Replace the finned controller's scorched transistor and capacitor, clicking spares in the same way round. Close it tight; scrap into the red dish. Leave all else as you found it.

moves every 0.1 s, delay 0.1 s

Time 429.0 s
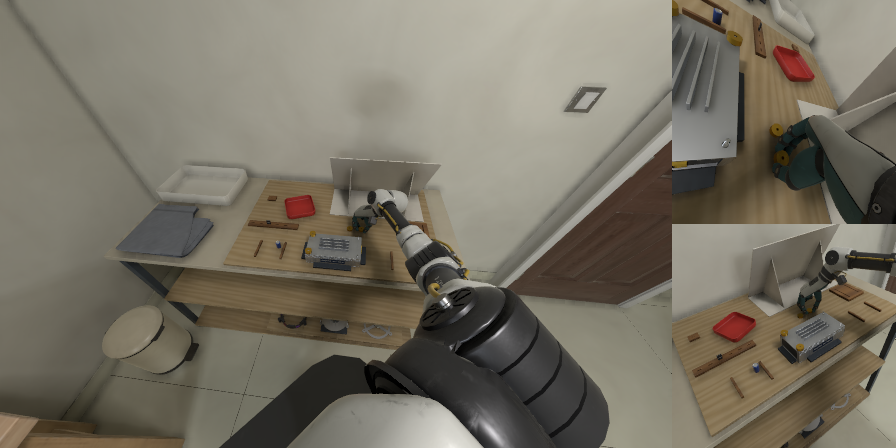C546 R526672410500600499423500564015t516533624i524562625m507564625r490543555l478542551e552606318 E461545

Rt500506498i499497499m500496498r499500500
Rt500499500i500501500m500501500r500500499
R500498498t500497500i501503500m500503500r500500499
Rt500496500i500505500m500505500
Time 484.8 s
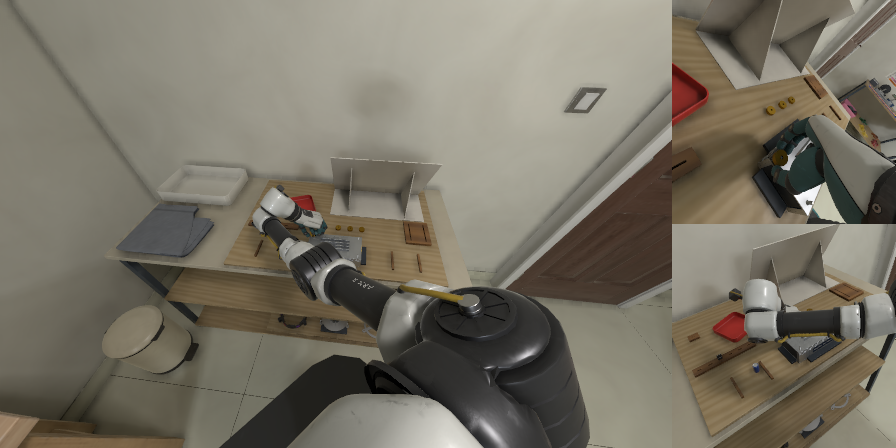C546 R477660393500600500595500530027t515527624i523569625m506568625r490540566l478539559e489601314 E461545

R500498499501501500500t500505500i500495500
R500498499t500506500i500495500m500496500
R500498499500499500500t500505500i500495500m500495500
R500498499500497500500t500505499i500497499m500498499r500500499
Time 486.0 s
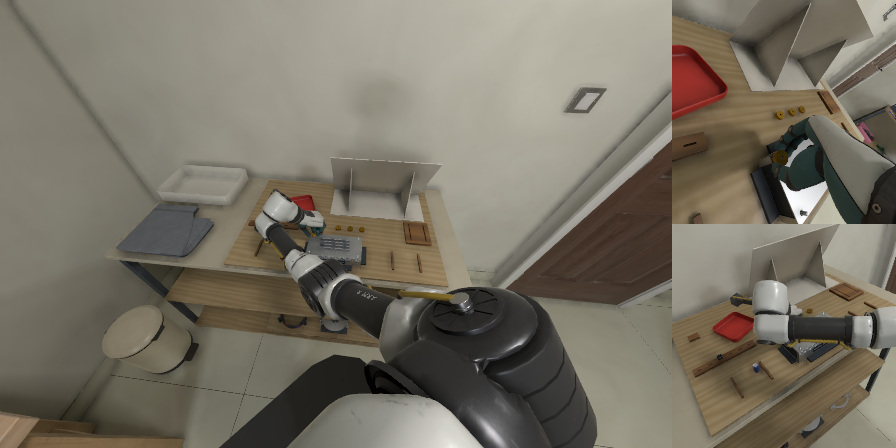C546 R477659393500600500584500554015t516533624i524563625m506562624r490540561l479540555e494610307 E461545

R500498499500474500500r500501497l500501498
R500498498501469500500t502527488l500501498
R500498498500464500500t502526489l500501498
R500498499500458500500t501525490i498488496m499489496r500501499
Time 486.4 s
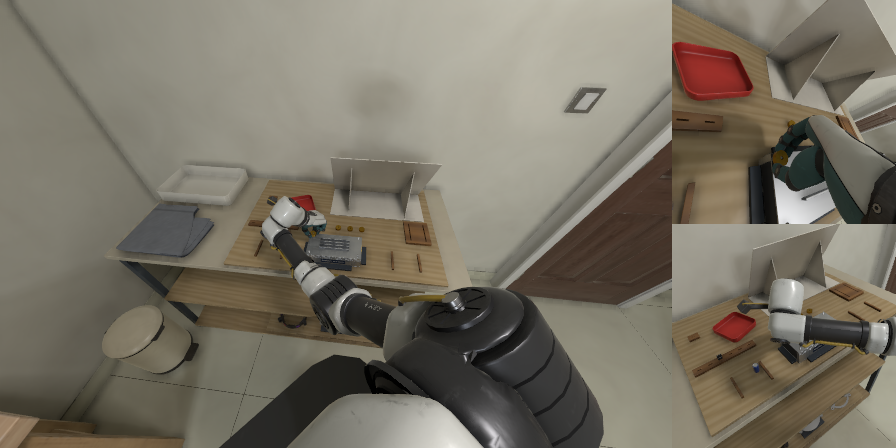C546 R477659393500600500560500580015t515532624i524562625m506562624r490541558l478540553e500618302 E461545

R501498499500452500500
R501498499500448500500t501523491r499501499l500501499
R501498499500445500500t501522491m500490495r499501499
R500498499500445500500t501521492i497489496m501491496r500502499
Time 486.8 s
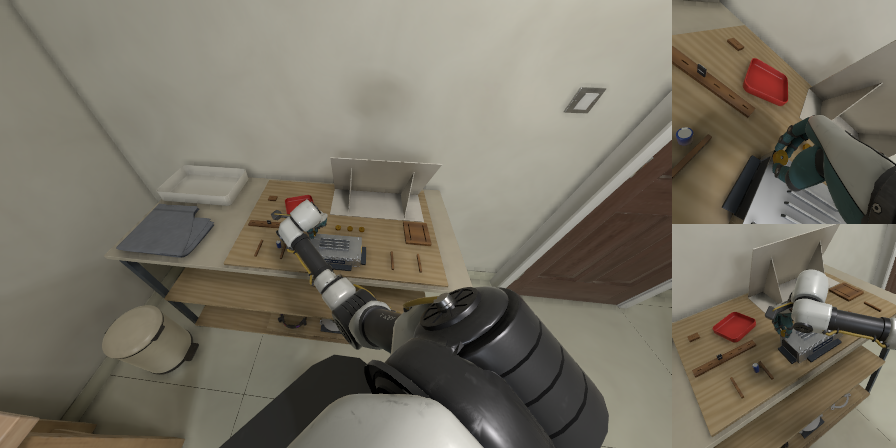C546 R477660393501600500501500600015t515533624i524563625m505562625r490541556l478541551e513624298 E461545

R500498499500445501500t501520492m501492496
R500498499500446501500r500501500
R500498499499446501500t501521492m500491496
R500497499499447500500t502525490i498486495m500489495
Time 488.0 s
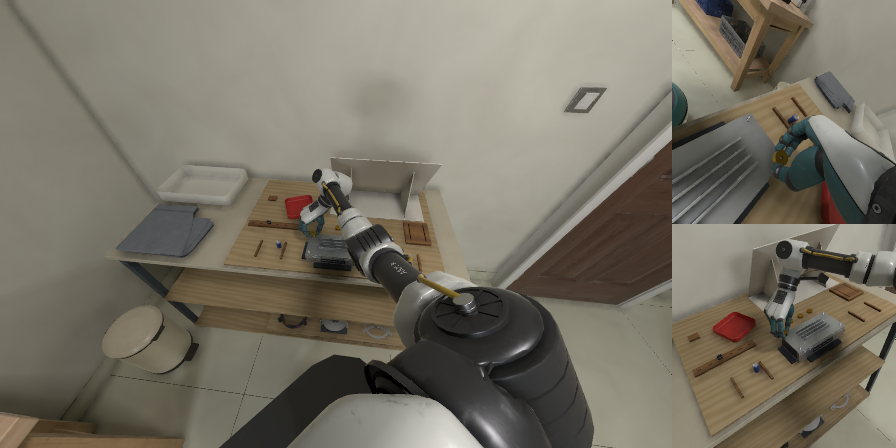C546 R477659393500600500404500471015t515532624i524563625m506562624r490543556l478542551e517599327 E461545

hold
hold
R500497498500502500500t501515495i499492498m500494498
R500497498500506500500t500501500i500499500m500499500
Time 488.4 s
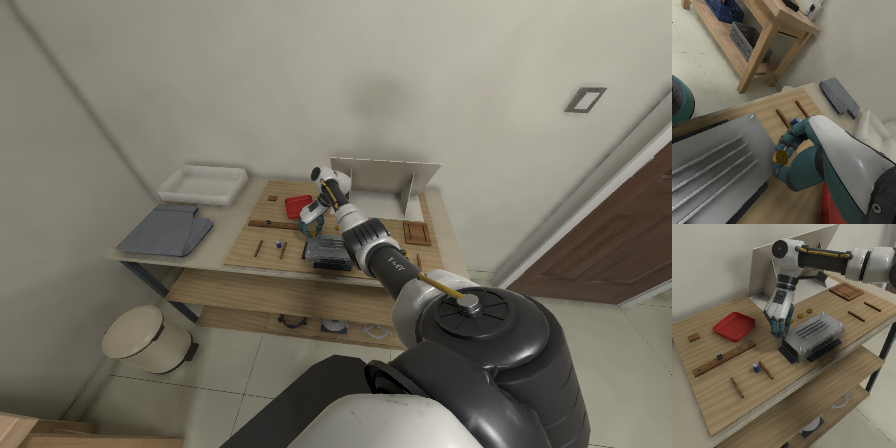C546 R477659393500600500406500467015t515532624i524563625m505562624r490543556l478542551e515597328 E461545

R500498498500516500500t500498500i500502500m500502500
R500498498501525500500t500496500i500504500m500504500
R500498498501530500500t500494500i499506500m500506500r500499502l500499501
R500498497500535500500t500494500i499506500r500498504l500498504
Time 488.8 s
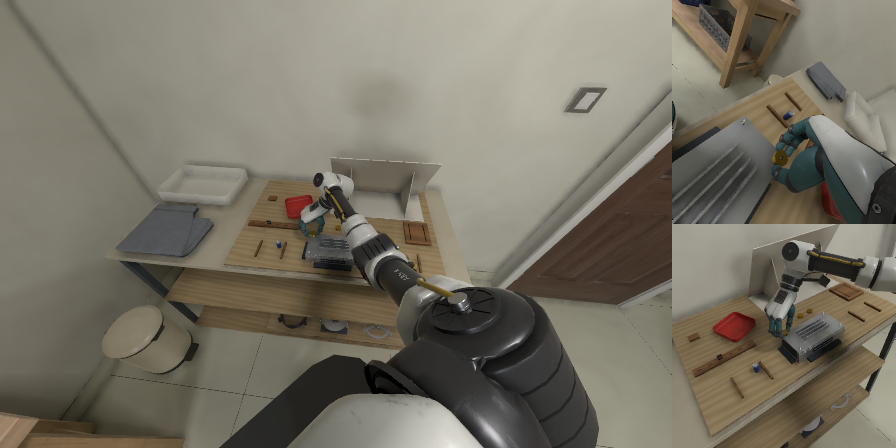C546 R477659393500600500400500491022t515529624i524566625m505565625r490543556l478542551e521605323 E461545

R500499497500542500500i500502500m501503500r500497505l501497504
R499499497500549500500r500499506l501499505
R499498498500552500500
R498498498500555501500r500500504l500500503
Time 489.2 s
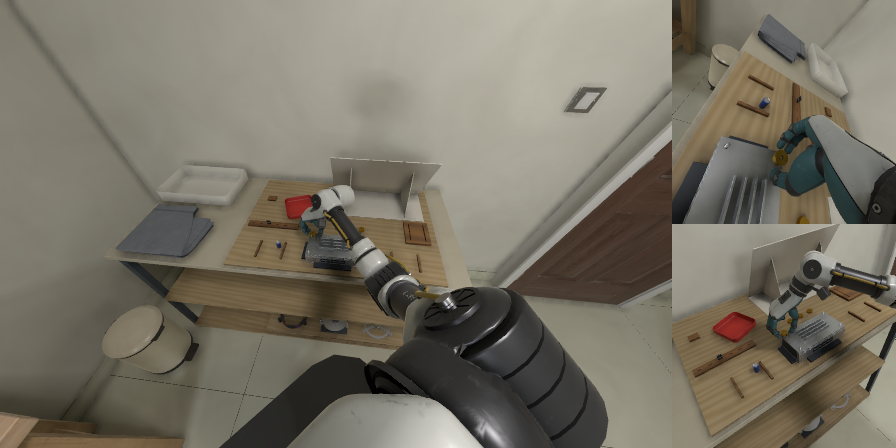C546 R477659393501600500412501548031t515524624i524570625m506569625r490540562l479539556e529617312 E461545

R499499498501556500500
R499499498501557500500l500500502
R499499499500556499500r500500501
R498499499500557499500
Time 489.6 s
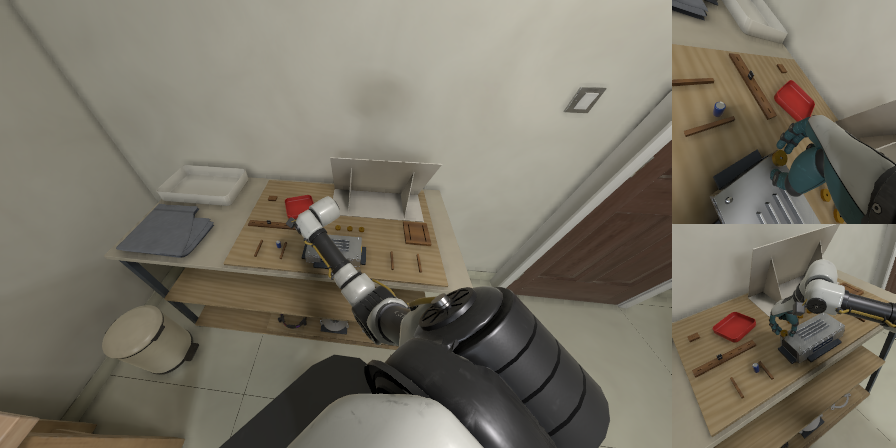C546 R477659393499600500471500596031t515524624i524569625m506569625r490540565l478539559e522624300 E461545

R498499499500557499500
R498499499500557499500
R499499499500558499500
R499499499500556499500
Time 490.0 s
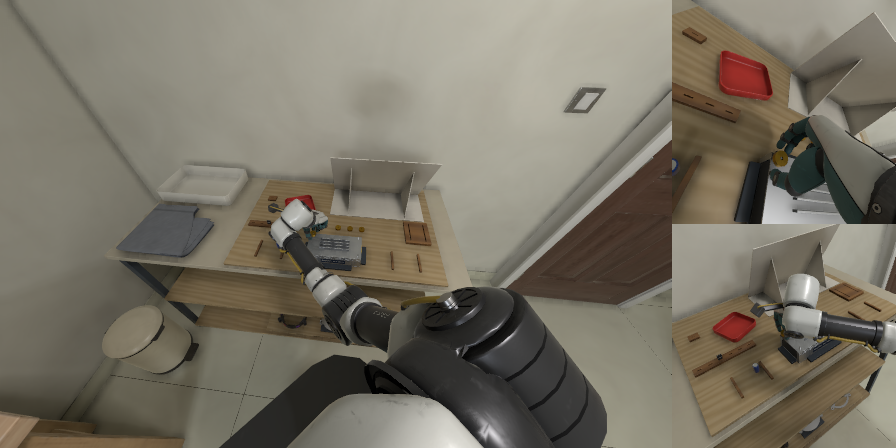C546 R477659393499600500555500583031t515524624i524569625m506570625r490540566l478539559e501619301 E461545

R500498499499548498500
R500497498499541499500
R500497498499535499500
R500497498500523500500
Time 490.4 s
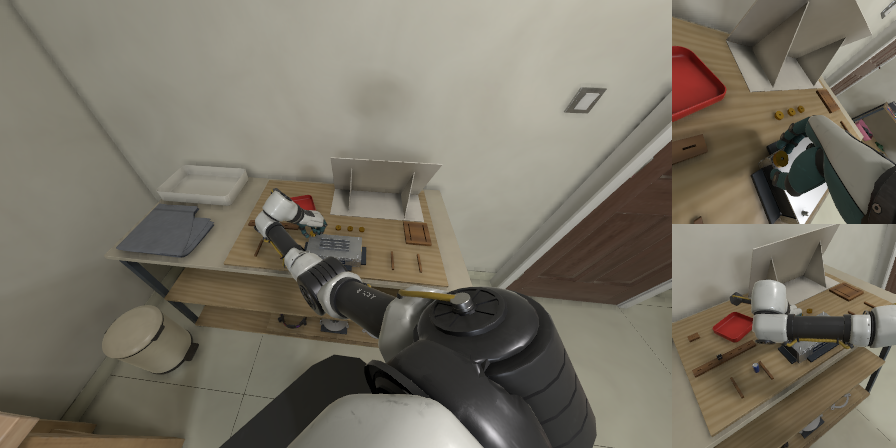C546 R477659393500600500590500543031t515524624i524569625m506569625r490540566l478539559e492608309 E461545

hold
R501498498500502500500
hold
hold
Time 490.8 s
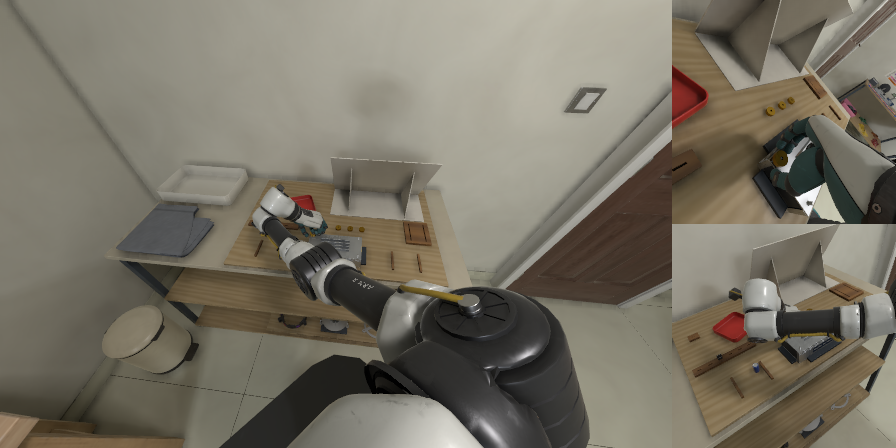C546 R477659393500600500596500529031t515524624i524569625m506569625r490540566l478539559e489601314 E461545

R500499498500499500500t500509500i500495500m500496500
R500499498499498500500
R500499498499496500500t500504500i500495500
R500498498500495500500t500498500i500495500m500496500
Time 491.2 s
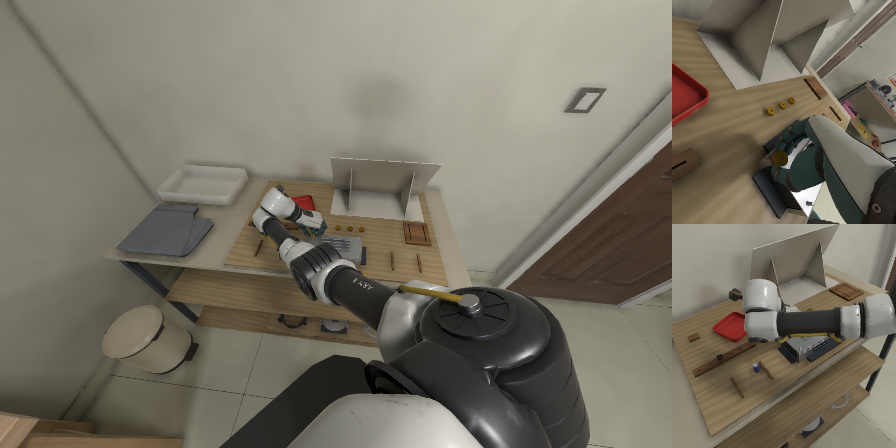C546 R477659393500600499595500531021t515530624i524565625m506566625r490540566l478539559e489601313 E461545

R500498498501493499500
R500498498500489500500i500501500m500496501
R499498498500476500500t501506499i499497499m500499500
R500498498500464500500t502516496i498491497m500494497r500500497l501500498
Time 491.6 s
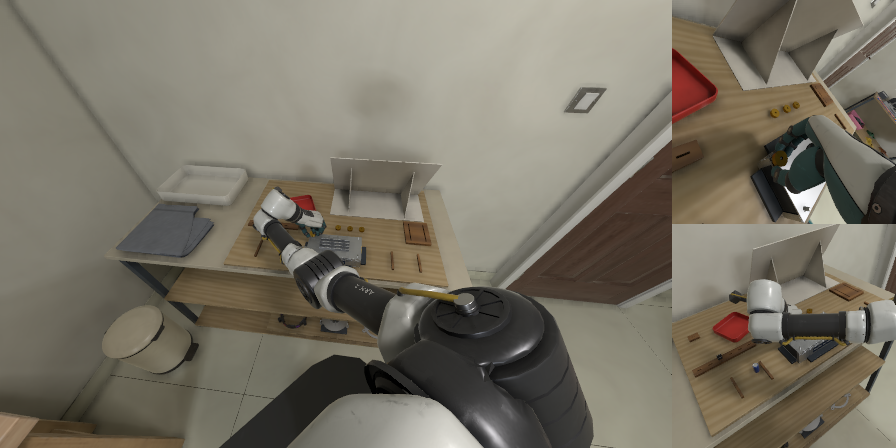C546 R477659393500600499590500543021t515528624i524564626m506563626r490540566l478539559e490605311 E461545

R500499498500455500500t503525491i498486495m499490494
R500498498500450500500t503530487i497482494m499486493r500500497l501501497
R501498498500446500500t502531486i497482493m499486493r500500497
R501497498501445500500i497482493m500485493r500500497l500500498
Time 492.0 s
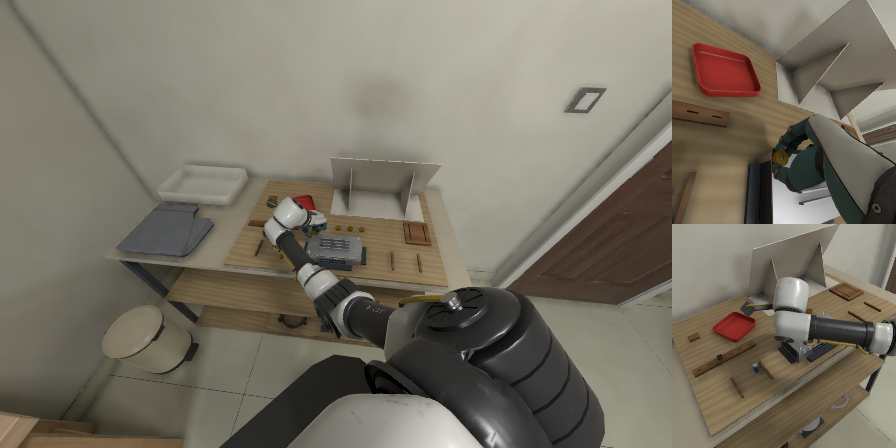C546 R477659393501600499547501588015t517532623i523563625m505563624r490540563l479540557e501618301 E461545

R501497499500444501500i498481493r500500497l500500498
R501497499500444501500t501530487r500500497l500500498
R501497499500445500500t501528488i497483494m500486494l500501498
R500498499500445500500t501526489i496485494m499487494r500501497l500501498
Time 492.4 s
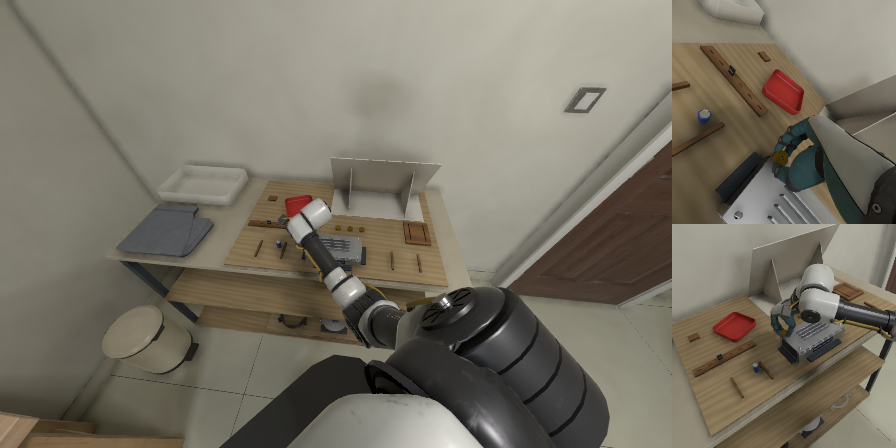C546 R477659393501600500473501596015t516532624i525561625m506563625r490540559l479540554e517625298 E461545

R500498499500445501500t501523491i497487495m499488495l500501498
R501497499499446501500t501521492m499489495l500501498
R501497500499447501500t501520493i498488496m500490496r499501499
R500498500499448500500i497489496
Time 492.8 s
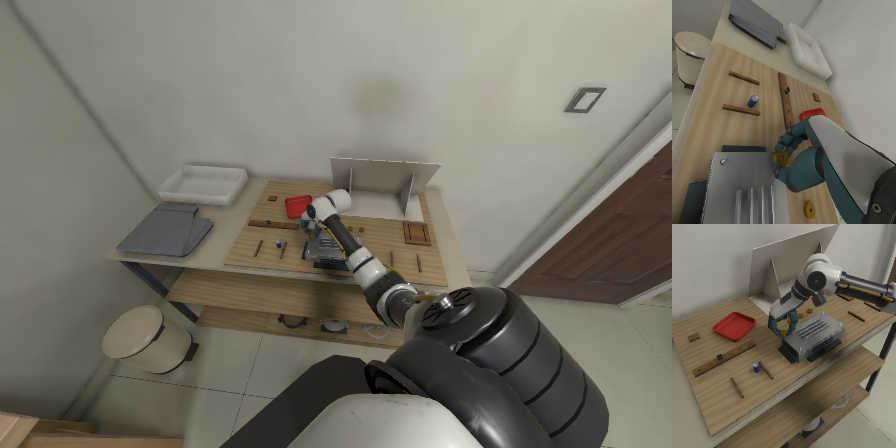C546 R477659393501600500415501552015t515532624i525561625m506563625r490541557l478542551e528620307 E461545

R500497499499451501500r500502499
R500497499499460501500
R500497500499468501500t502523492i498488496
R500497500499472500500t502524491i498487496m500489496
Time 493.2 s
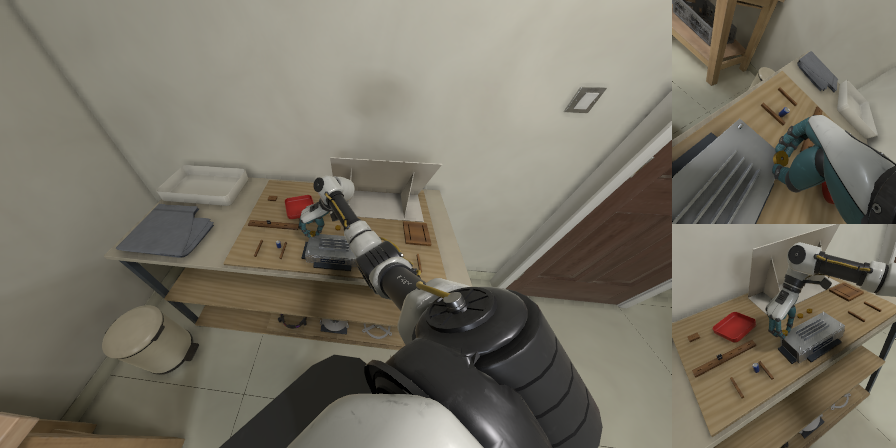C546 R477659393500600500400500493016t515531624i523562625m506563625r490543556l478542551e524609320 E461545

R500497499499476500500t502525490i498486495m500489495
R500497498500486500500t501524491
Rt501523491i498486495m499489495
hold
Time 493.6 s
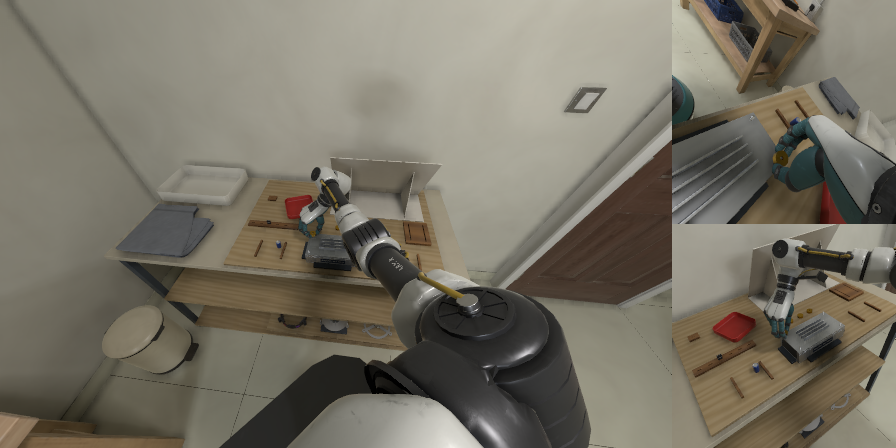C546 R477659393500600500406500467016t515532624i524562625m507563625r490543556l478542551e516597328 E461545

hold
R500497499500502500500t500514496i499492498m500494498
R500498499500506500500t500502500i500499500m500499500
R500498499500516500500t500498500i500502500m500502500
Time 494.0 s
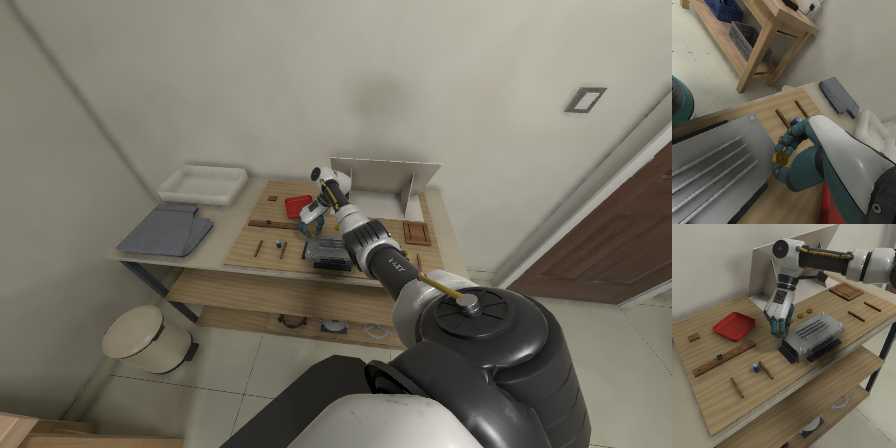C546 R477659393500600500405500468016t515531624i524562626m506563625r490543556l478542551e516598328 E461545

R500498498500525499500t500497500i499504500m500503500
R500498497500530500500t500494500i499507500m500506500r500499501l500499501
R500498497500535500500i499507500m500506500r500499502
R500499497500542500500i500504500m500503500r500498506l501498505
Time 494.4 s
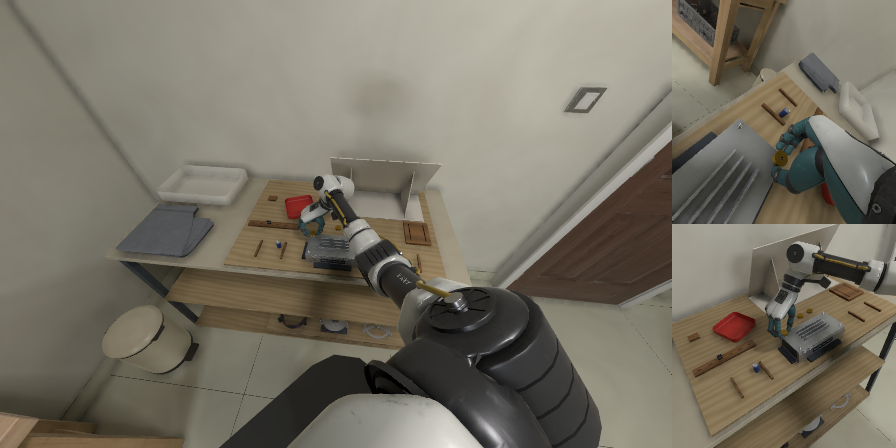C546 R477659393501600500400501502027t515526624i524568626m506568625r490542556l478541551e524608321 E461545

R499499498500549500500i500501500r500499504l501499504
R499498498501552500500i500499500l501498504
R498498498501554500500r500498503l501499503
R499499498501556500500r500498503
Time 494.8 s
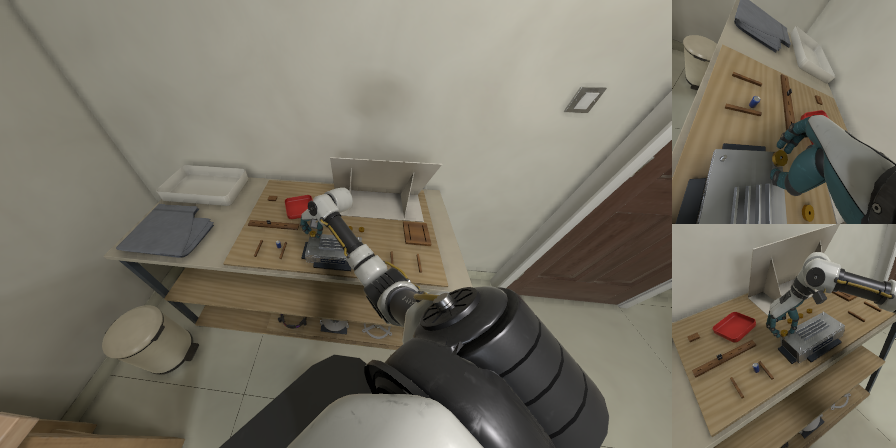C546 R477659393501600500429501571031t515524624i524570626m506570625r490540562l479539557e527622305 E461545

R499499498500556500500r500499503l500500502
R499499499500557499500
R499499499500557499500r500500502l500500501
R498499499500557499500r500501501
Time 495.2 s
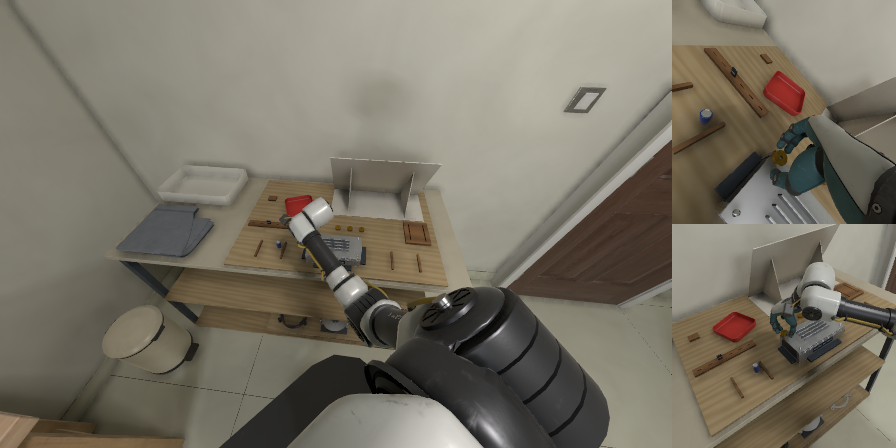C546 R477659393499600499490501599031t515524624i524570626m506570625r490539564l479539559e518625299 E461545

R498499499500557499500r500501501
R499499499500557498500
R499499499500556498500
R499498498500548498500
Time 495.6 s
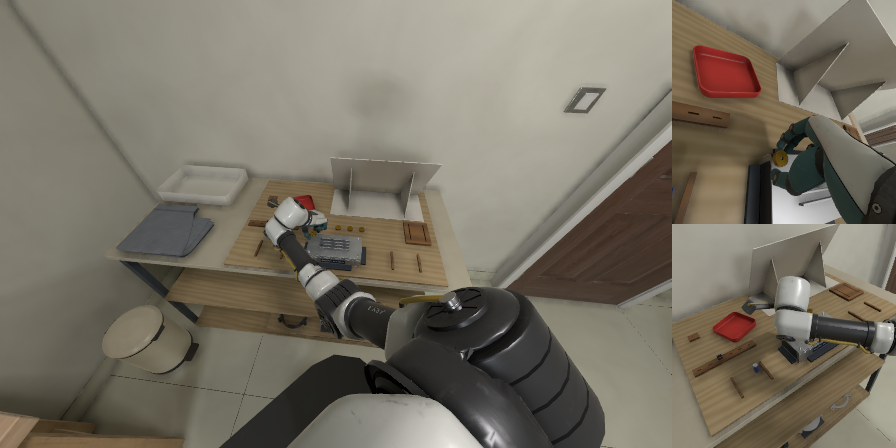C546 R477659393499600500563501578031t515524624i524570626m506570625r491540566l479539559e501618301 E461545

R499497498499541499500
R500497498499535499500
R501497498500523499500
hold
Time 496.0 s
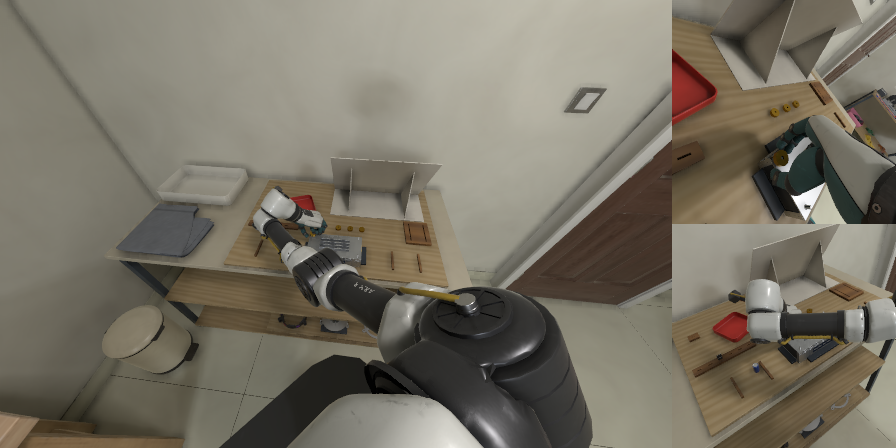C546 R476659393500600500594500534031t515524624i524570626m506570625r491540566l479539559e490604312 E461545

R501498498500502500500
hold
hold
R500498498500499500500t500505500i500494500m500495500
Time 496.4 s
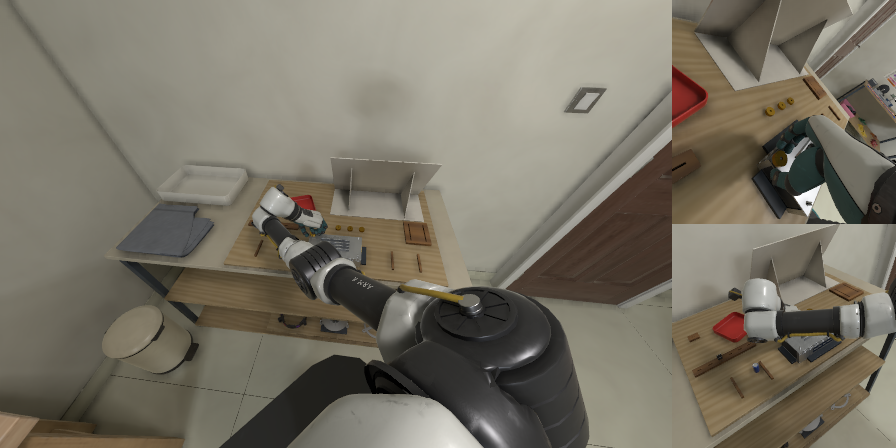C546 R477659393500600500595500530031t515524624i524570626m506570625r491540566l479539559e488600314 E461545

R500498498500498501500
R500499498500497501500i500494500m500495500
R500499499500495500500t500504500i500496500m500495500
R500498499500493500500t500504500i500498499
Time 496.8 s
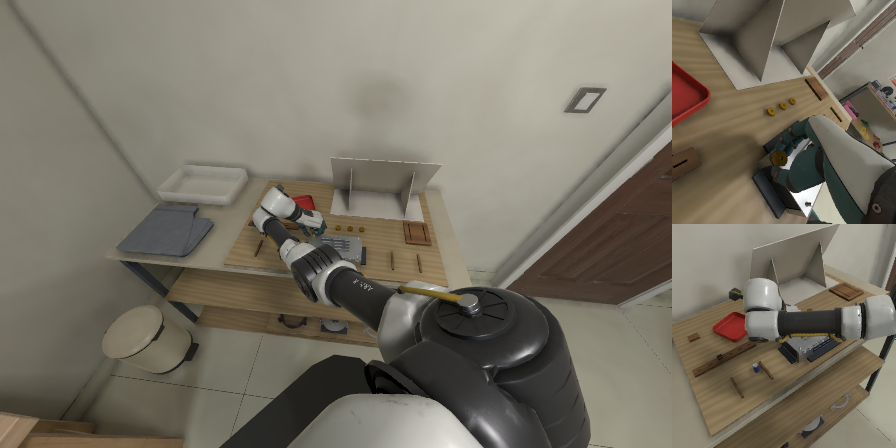C546 R477659393500600500594500534020t515529624i524564626m506564625r491540566l479539559e489602313 E461545

R499498498500488500500t500504499i500496499m500498499
R500498498500476500500t501515495i499491497m500494497r499500498l500501499
R500498498500464500500t502525490i498486495m499489494r500500497l501500497
R500498498501456500500t502526489i497484494m499487494r500500497l501500497
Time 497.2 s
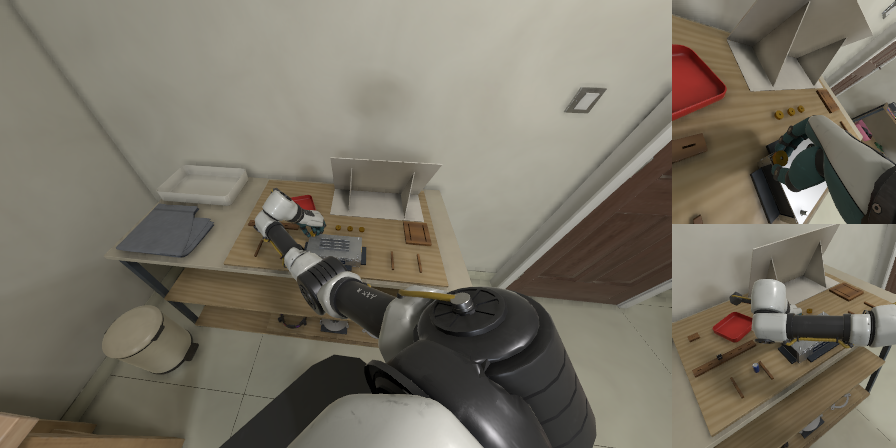C546 R477659393500600499584501554017t516531624i524563625m506563625r490540565l479539558e492608309 E461545

R501498498501450500500t503529487i497483493m499485493r500500497l501500497
R501498498501446500500t503530487i497482493m500485493r500500497
R501497498500444500500r500500497l500500498
R501497498500444500500t502529487r500500497l500500498
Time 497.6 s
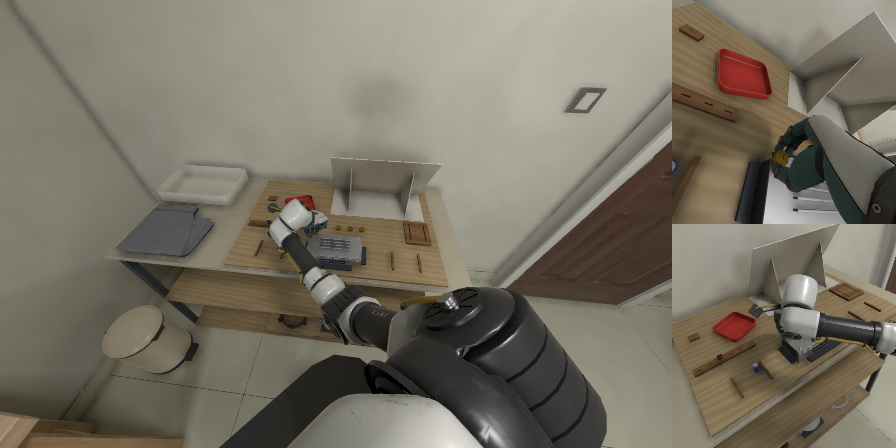C546 R477659393500600500530500595015t516532623i524562625m505563625r490540561l479539555e505621299 E461545

R501498499500445501500t501527489i497484494m500486494l500500498
R501497499500445501500t501525490i497485495m500487495r500501498l500501498
R500497499500445501500t501523491i497486495m500488495
R500498499500445501500t501522492i497487496m499489495r499501498l500501499
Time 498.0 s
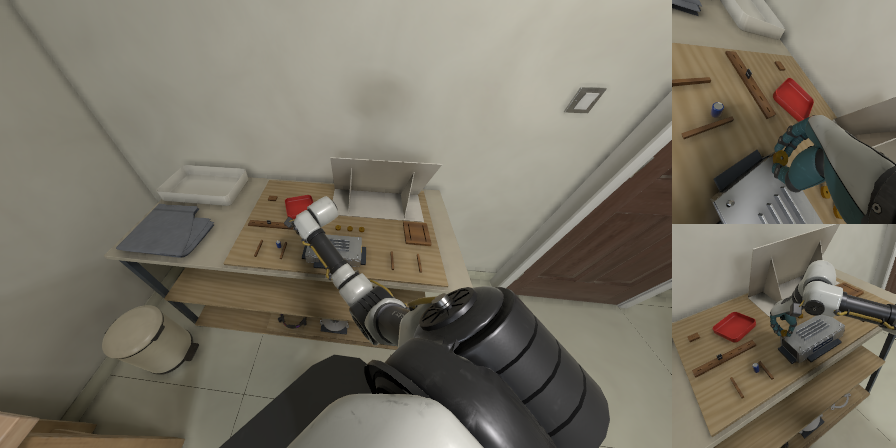C546 R477659393501600499456501590015t516532624i525562625m507563625r491540558l479540552e521624300 E461545

R500498499500446501500t500520493i497488496r499501499l500501499
R500497499500447501500t500518494i497489497m499490496
R500498500499447501500t501517494i497490496m500491496r500502499l500501499
R501497500499451501500
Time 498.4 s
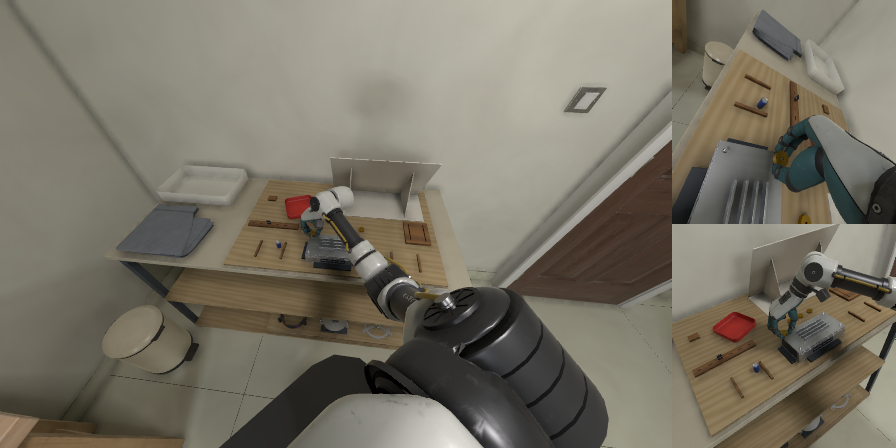C546 R476659393501600501407500536016t515531624i524561626m506563625r490541557l478541551e529618311 E461545

R501497500499460501500t501518493
R500497500499468500500t501523491i498487495m500489495
R500497500500472500500t502529488i498484494m499486494
R500497499500476500500t502530487i498483494
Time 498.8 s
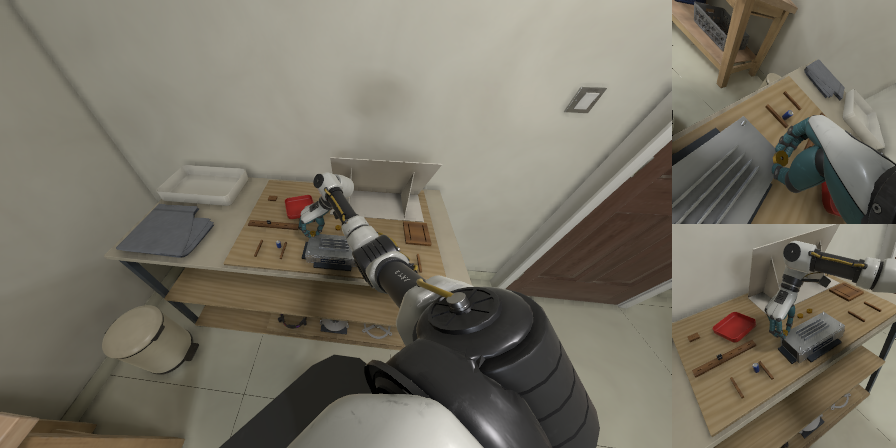C546 R477659393500600500401500484016t516531623i523562625m507562624r490543556l478542551e522606323 E461545

R500497498499486500500t502530487
R500497498499495500500m500486493
Rt501528488i496485494m500487494
R500497498t501526490i497486495
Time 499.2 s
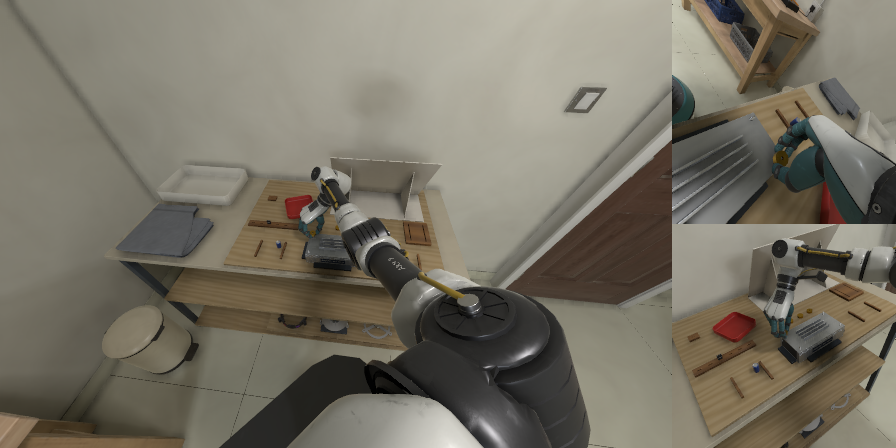C546 R477659393500600500406500467015t516532623i525561625m506562625r490543556l478542551e515597328 E461545

Rt500521492i498488496m500490496
R500497499500502500500t500509497i500495498m500496498
R500497498500505500500t500499500i500501500m500501500
R500498498500513500500t500498500i500503500m500502500
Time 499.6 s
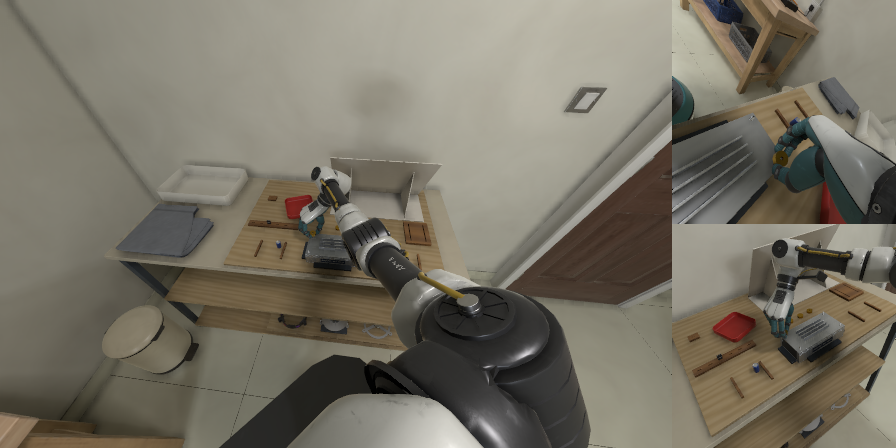C546 R477659393500600500405500468017t515531624i525562625m506563625r490543556l478542551e516597328 E461545

R500498498500523500500t501496500i500504500m500504500
R500498497500530500500t500494500i499507500m500506500r500498503l500499503
R500498497500534500500r500497504
R500498498500541500500m500502500r500498506l501498506
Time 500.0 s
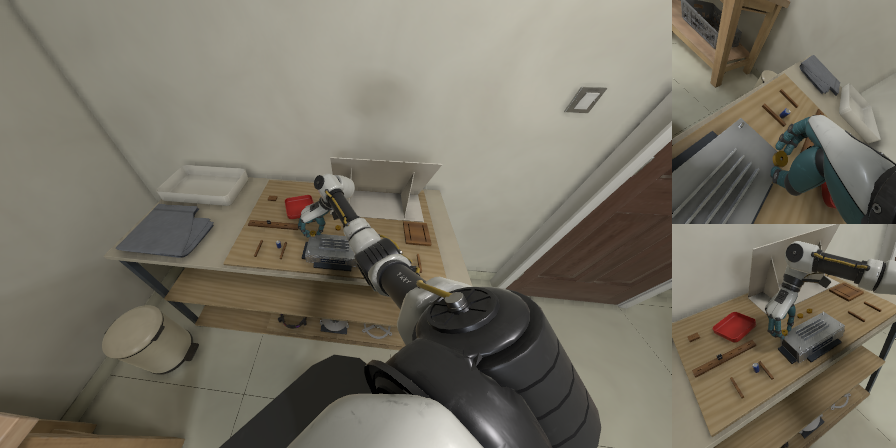C546 R477659393500600500400500500028t516525624i524568625m506569625r490542558l478541552e523607322 E461545

R500498498500547500500t500499500l500499504
R499499497500552500500l500500503
R498499498500554500500r500500502l500500502
R498499498501555500500r500500502
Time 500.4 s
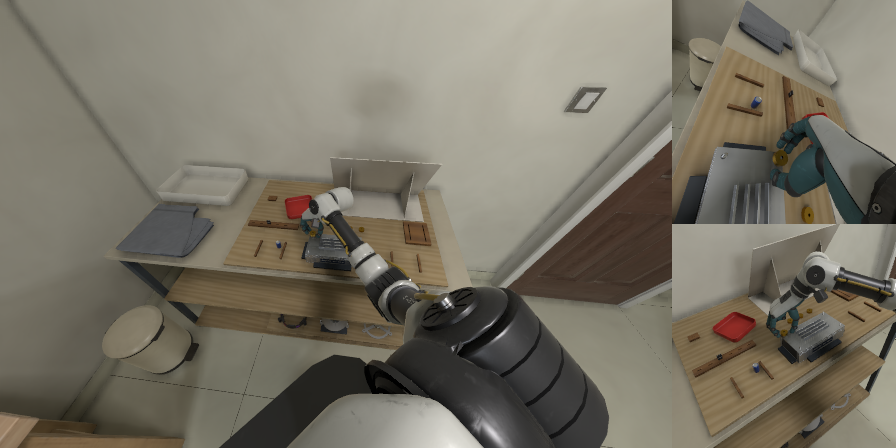C546 R477659393500600499421500561031t515523624i524570625m506570625r490540563l478540557e529619309 E461545

R499499498501556499500r500500502
R499499498500557499500r500500502l501500501
R499499499500557499500
R499499499500557499500
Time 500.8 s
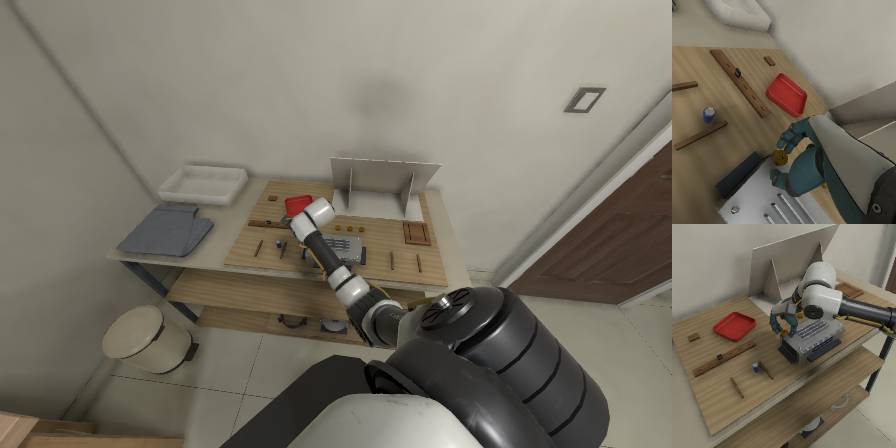C546 R477659393499600499486500599031t515523624i524570625m506570625r490540565l479539559e519625299 E461545

R498499499500557499500l500500501
R498499499499557499500
R499498499499557498500
R499497499499550498500
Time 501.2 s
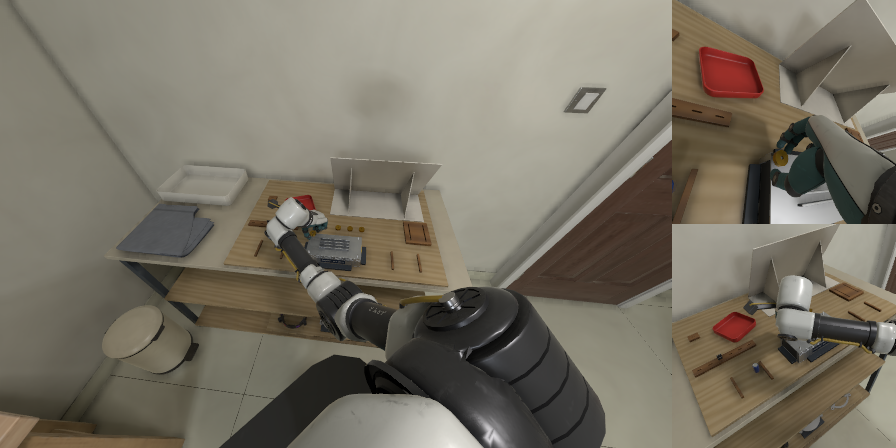C546 R476659393498600500560501580031t515523624i524570625m506570625r490540566l479539560e502619301 E461545

R499497499500542499500
R500498498500536499500
R501498498500526499500
hold
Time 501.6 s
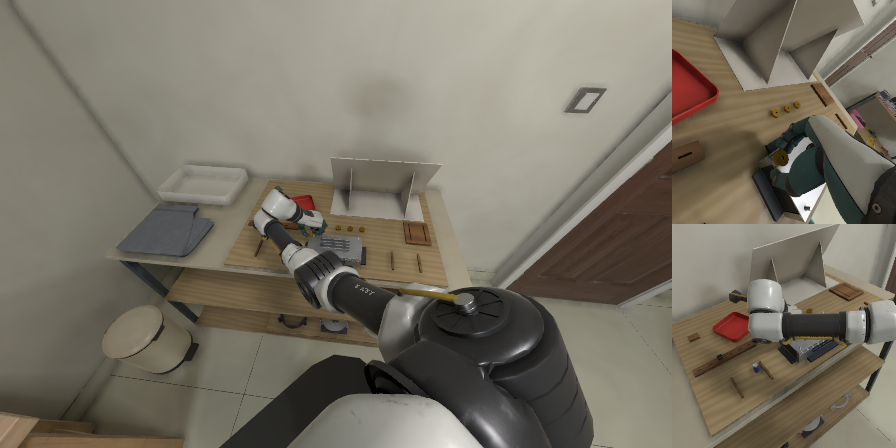C546 R477659393500600500594500535031t515523624i524570625m506570625r490540566l479539560e491605311 E461545

R500498498499503500500
hold
hold
R500497498500499500500t500507500i500495500m500496500
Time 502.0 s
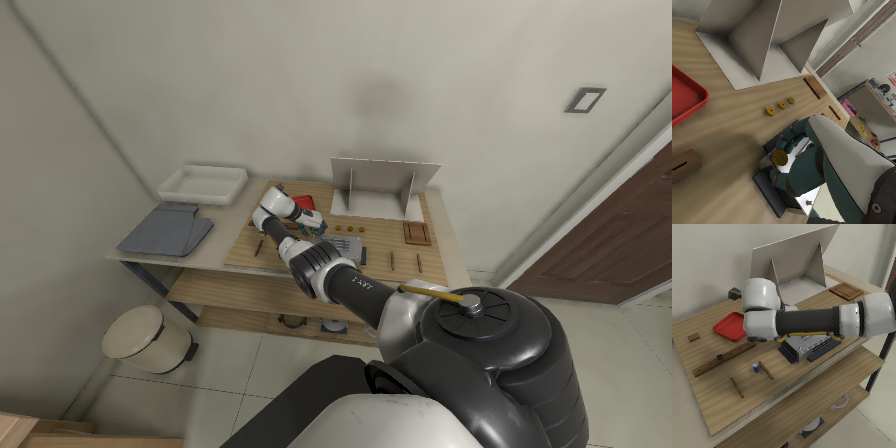C546 R476659393500600500595500530031t515523624i524570625m506570625r490540566l479539560e488600314 E461545

R500497498501498500500t500509500
R501498498501497500500t500505501i500495500m500496500
R500498498500495500500t500502500i500495500m500496500
R500498498500492500500t500497500m500496500
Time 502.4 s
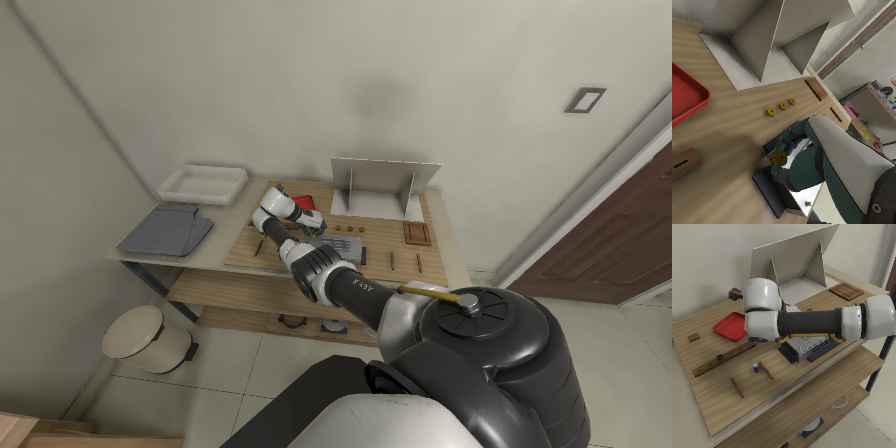C546 R477659393500600500595500533021t515529624i524565625m506565625r490540566l479539560e489602313 E461545

R500498498500488500500t500504499m500499500
R500499498500477500500t501516495i498493497m500495497r500500498l500500498
R500498498500465500500t502527490i498487495m499489495r500500497
R500498498501455500500t502527490i498486495m499488495r500500497l501500497
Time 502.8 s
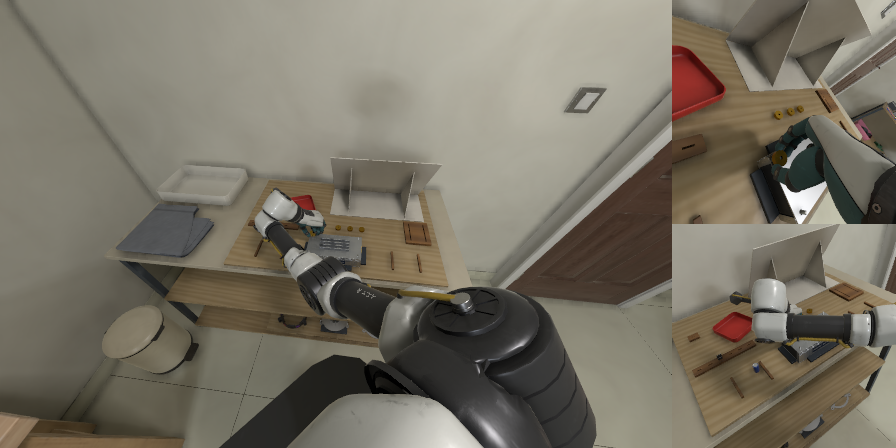C546 R477659393500600499584500554017t516531624i524564625m506563624r490540565l478539559e492608309 E461545

R500498499501450500500t503527489i498484494m499488495r500500497
R500498499501446500500t502521493i497487496m500492497r500500497l501501498
R500498499500444500500r500500497l501500498
R500498499500444500500r500500497l500500498
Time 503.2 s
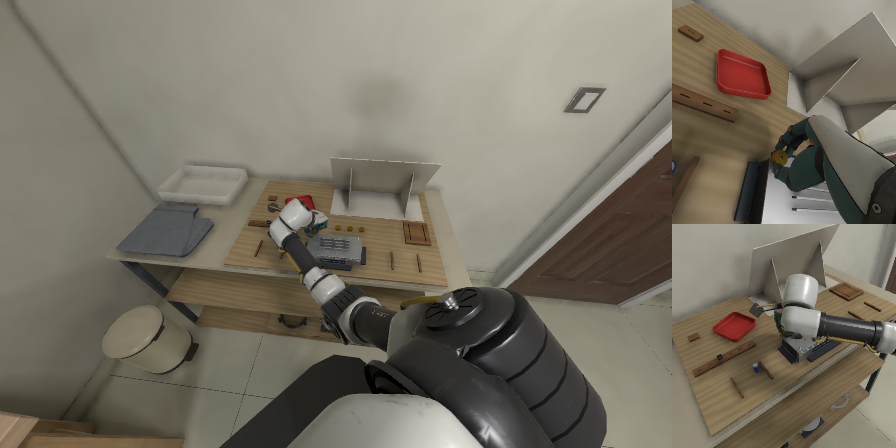C546 R477659393500600500530500595016t515532624i524564625m506562624r490540561l479540556e504621299 E461545

R500498499500444500500t502520493l500500498
R500498498501445500500t502519493i499487496m500493497r500501497l500500498
R500498498500445500500t502520493m500492497l500501498
R499498498500445500500t501518494i499488496m500493497l500501498
